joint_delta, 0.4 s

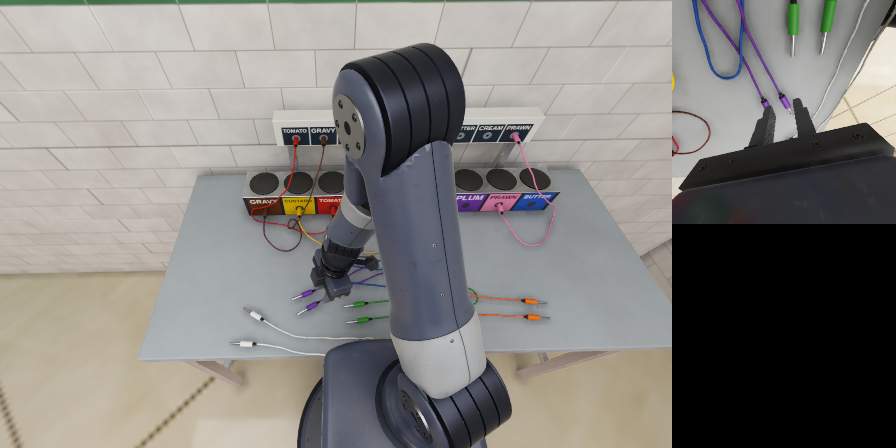R joints -27 41 120 37 21 -120, 306 183 859, -8 20 -98, -92 -40 0, 28. Torso joints 557. Base. Head 0 55. Camera 13 154 1571, 57 0 -82, 0 -100 0

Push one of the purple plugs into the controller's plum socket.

R446543468522500461500
